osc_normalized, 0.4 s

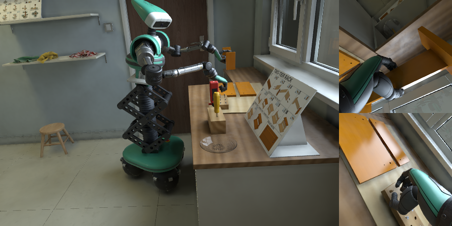R 537 -239 800, 0 0 -100, 87 49 0, 7, tips 18 31 106, 18 63 108, 6 43 74, -10 40 66, -21 39 60. L 634 336 943, 99 14 0, -1 2 100, 54, tips 14 -11 124, 24 -80 125, 6 -81 125, -10 -43 56, -22 -42 51. Base. Camera 501 -1820 1291, -18 92 -36, 98 16 -9

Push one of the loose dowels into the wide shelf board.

[0.000, 0.000, 0.000, 0.000, 0.000, 0.000, 0.84, 0.000, 0.000, 0.000, 0.000, 0.000, 0.000, 0.000, 0.000, 0.000, 0.000, 0.000, 0.000, 0.000, 0.000, 0.000, 0.001, 0.005, 0.003, 0.027, -0.005, -0.004, 0.19, 0.000, 0.000, 0.000, 0.000, 0.000, 0.000, 0.000, 0.000, 0.000, 0.000, 0.000, 0.000, 0.000, 0.000, 0.000, 0.000, 0.000, 0.000]
